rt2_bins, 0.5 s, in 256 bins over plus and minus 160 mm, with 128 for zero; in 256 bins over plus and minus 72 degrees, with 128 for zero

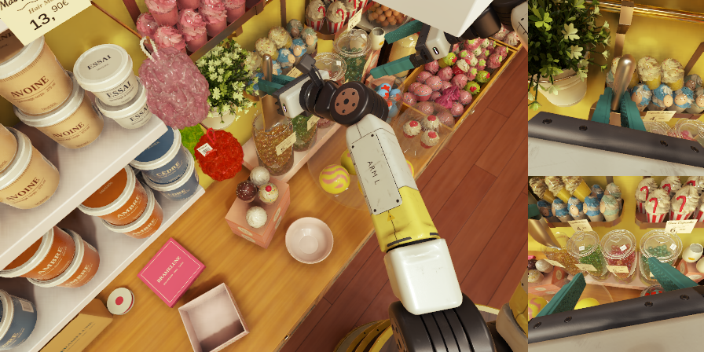R 511 -639 358, 75 2 -67, 3 -100 0, 110. L 720 -444 379, 85 -33 -42, -40 -91 -9, 16. Camera 448 10 934, 28 -38 -88, -89 -44 -9

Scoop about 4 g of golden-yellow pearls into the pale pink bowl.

0 128 128 128 128 128 128 0 124 137 108 113 108 127 254
